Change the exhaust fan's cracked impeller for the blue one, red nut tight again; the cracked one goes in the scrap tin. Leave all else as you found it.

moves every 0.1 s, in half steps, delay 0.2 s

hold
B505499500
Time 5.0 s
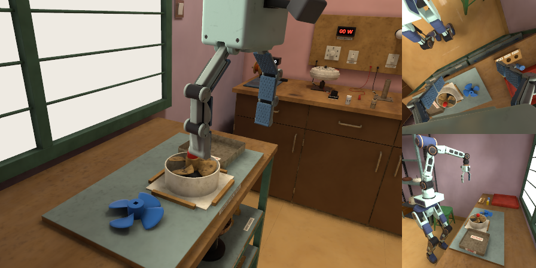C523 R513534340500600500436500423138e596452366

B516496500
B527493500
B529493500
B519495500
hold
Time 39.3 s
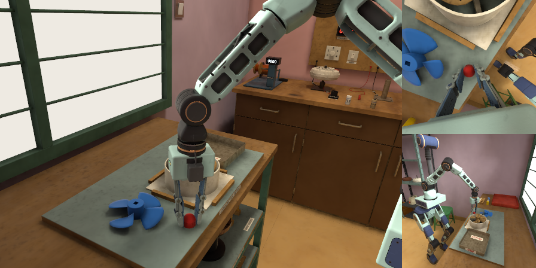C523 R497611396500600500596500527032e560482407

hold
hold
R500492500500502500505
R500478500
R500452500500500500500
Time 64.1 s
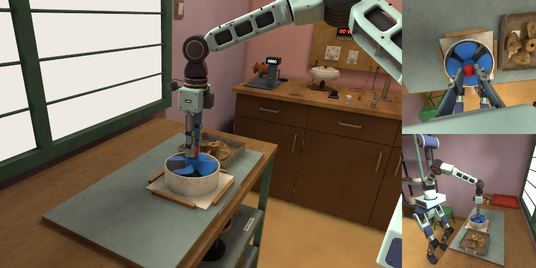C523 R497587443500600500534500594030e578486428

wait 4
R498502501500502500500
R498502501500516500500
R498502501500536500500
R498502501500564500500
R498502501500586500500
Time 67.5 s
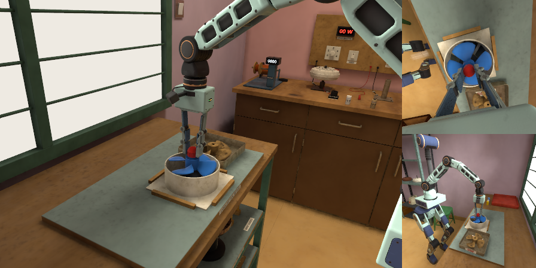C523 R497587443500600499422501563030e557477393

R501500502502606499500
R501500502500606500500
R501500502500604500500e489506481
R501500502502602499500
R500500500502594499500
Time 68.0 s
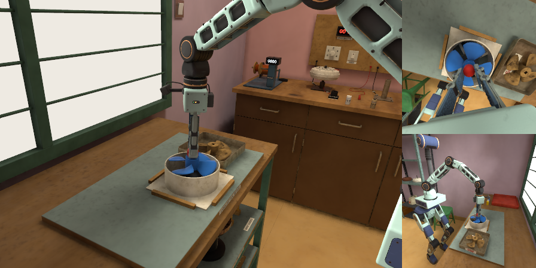C523 R497587443500600499510501599030e552479387

R500500500502572499500
R500500500500548500500
R500500500500526500500
hold
hold
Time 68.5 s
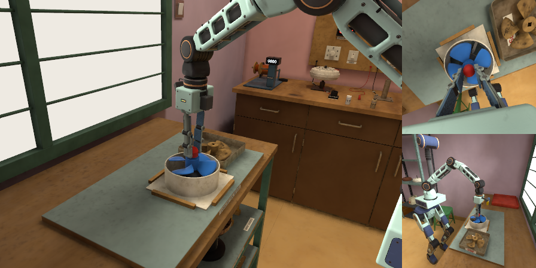C523 R497587443500600500564500577030e550481383

R500500500502482499512
R500500500502462499500
R500500500500436500500
R500500500500414500500
R500498500500402500500
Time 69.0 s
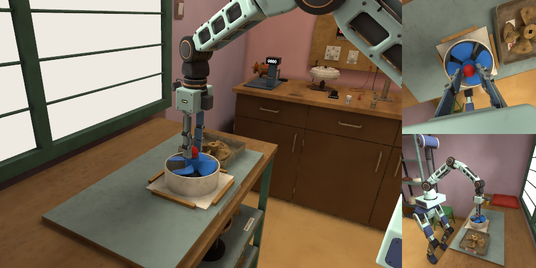C523 R497587443500600500541500591042e551480385

R500500500499398498500
R498500501499394498500
R498500501500394500500
R500500500500394500500
R502500499500396500500
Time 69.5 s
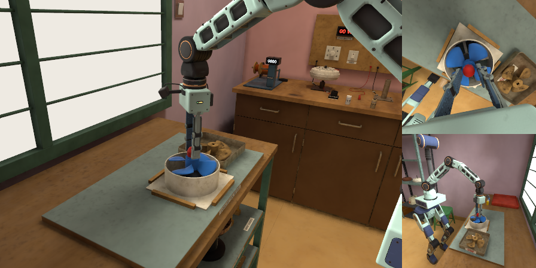C523 R497587443500600500447500585042e555478391

R500500500498396501500
R500500500498394501500
R500500500500394500500
R500500500500396500500
R500500500500396500500
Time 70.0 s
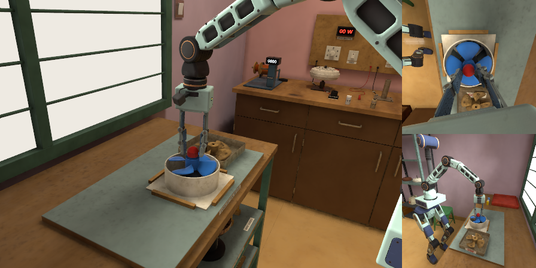C523 R497587443500600500400500502042e560476398

R500500500500396500500
R500500500500396500500
R500500500500396500500
R500500500500394500500
R500500500500394500500
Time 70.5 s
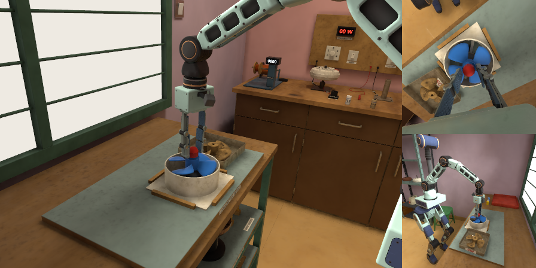C523 R497587443500600500444500417042e564476404

R500500500500396500500
R500500500500396500500
R500500500500396500500
R500500500500396500500
R500502500500394500500
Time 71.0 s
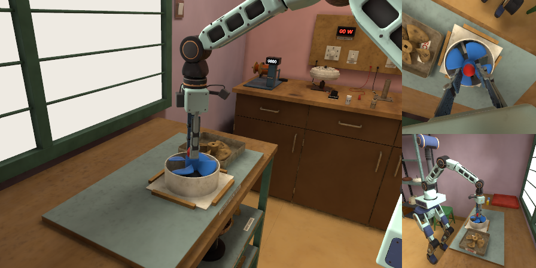C523 R497587443500600500539500408042e568477411

R500502500500396500500
R500500500500394500500
R500498500500394500500
R500500500500394500500
R500500500500396500500
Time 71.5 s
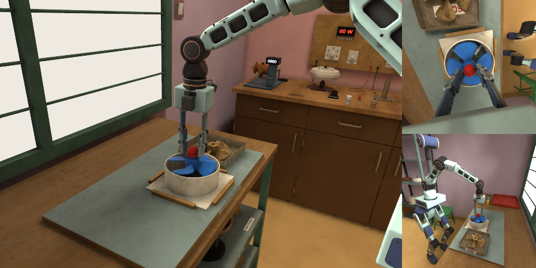C523 R497587443500600500599500484042e572480418

R500500500500396500500
R500502500500396500500e517518530
R500500500500398500500
R502500499500408500500
R500500500501428502500
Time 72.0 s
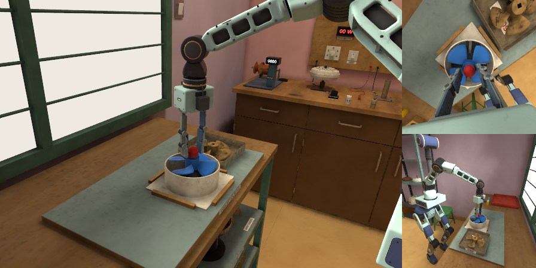C523 R497587443500600500568500573042e576484425

R500502500500452500483
R500500500500492500500
R500500500498530501500
R500500500500562500500
R500500500500586500500
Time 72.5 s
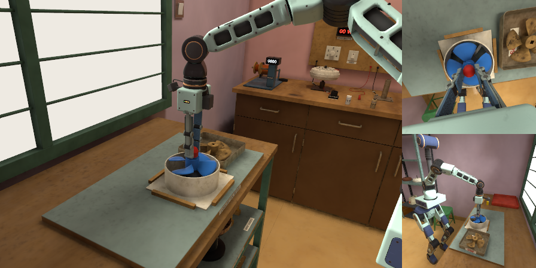C523 R497587443500600500546500589031e577485427

R500500500500598500500
R500500500500604500500
R500500500500606500490
R499500498500604500500
R499500498500606500500
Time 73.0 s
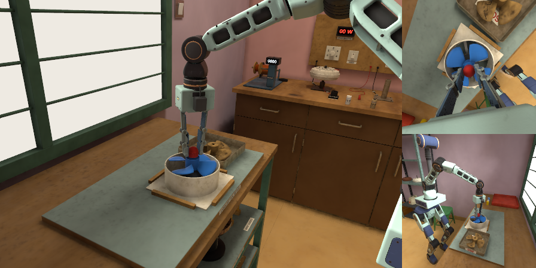C523 R497587443500600500598500518031e574481420

R499500498500606500500
R497500499500604500500
R497500499500604500500
R497500499500606500500
R497500499500606500500
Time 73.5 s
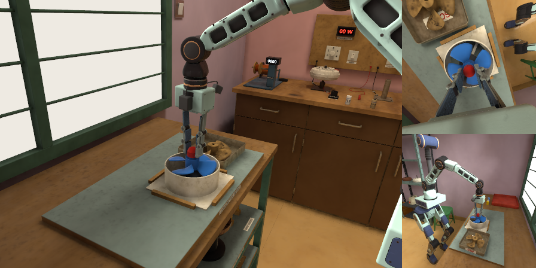C523 R497588443500600500568500427030e569478413

R497500499500606500500
R496500502500606500500
R496500502501604502500
R496500502501604502500
R496500502500604500500
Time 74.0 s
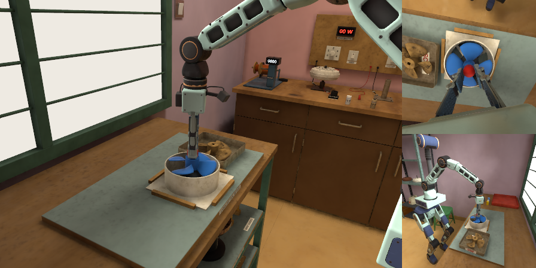C523 R497588443500600500475500403030e565476406

R496500502501604502500
R497500504501604502500
R497500504501606502500
R497500504501606502500
R497500504500606500500
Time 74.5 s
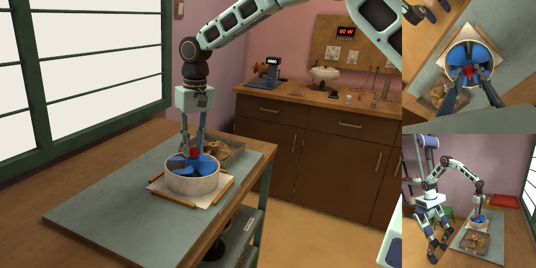C523 R497588443500600500405500468030e561476400

R499500503500604500500e489502481
R499500503503606501500
R499500503502606499500
R500500504502606499500
R502500504502604499500
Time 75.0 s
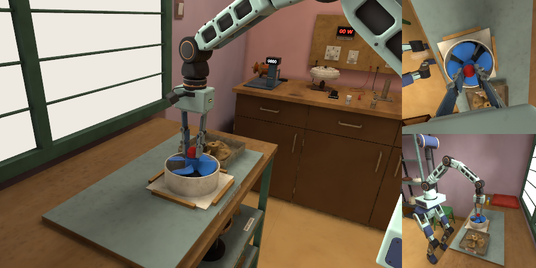C523 R497588443500600499422501563030e557477394

R501500502502606499500
R501500502502604499500
R501500502500604500500
R501500502500600500500
R501500502502594499500
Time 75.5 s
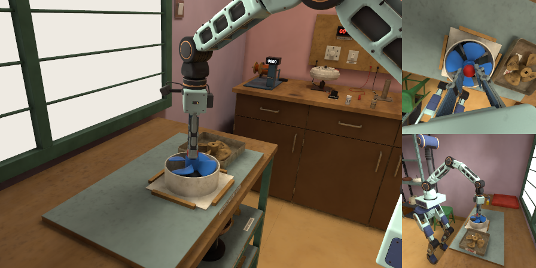C523 R497588443500600499510501599030e552479387

R501500502500574500500
R500500500500550500500
R500500500502526499500
hold
hold
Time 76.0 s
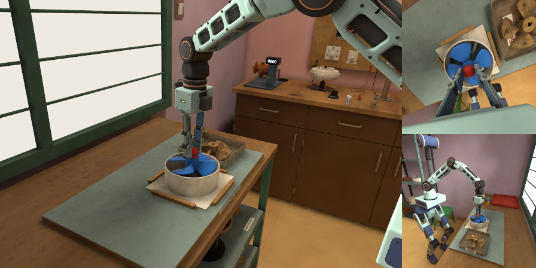C523 R497588443500600500564500577030e549481383

R500500500500482500511
R500500500500460500500
R500500500502436499500
R500500500502416499500
R502500499500402500500
